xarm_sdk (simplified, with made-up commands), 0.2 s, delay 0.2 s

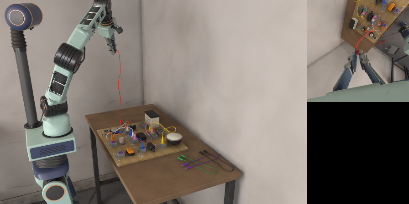R 377 115 599, 27 48 -84, -63 -57 -52, 10. Base. Camera -58 -1404 873, 38 86 -35, 91 -41 -1
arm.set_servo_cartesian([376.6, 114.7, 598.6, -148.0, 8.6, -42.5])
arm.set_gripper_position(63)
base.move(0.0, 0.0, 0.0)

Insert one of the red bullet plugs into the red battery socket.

arm.set_servo_cartesian([380.1, 218.3, 598.8, -148.2, 4.7, -43.4])
arm.set_gripper_position(0)
base.move(0.2, 0.0, 0.0)
